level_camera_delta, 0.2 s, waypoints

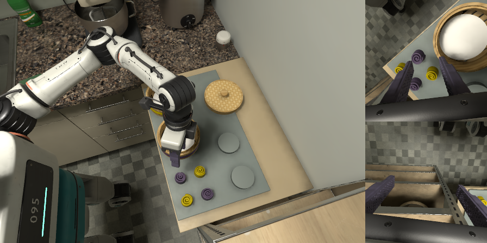R -67 556 -201, 0 100 0, -18 0 98, 128. L -32 629 175, -3 97 -23, 25 23 94, 53. Camera 754, -3 91 41, 100 3 0

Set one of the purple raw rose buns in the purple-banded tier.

R500500500500500500500 L501521464516505497500
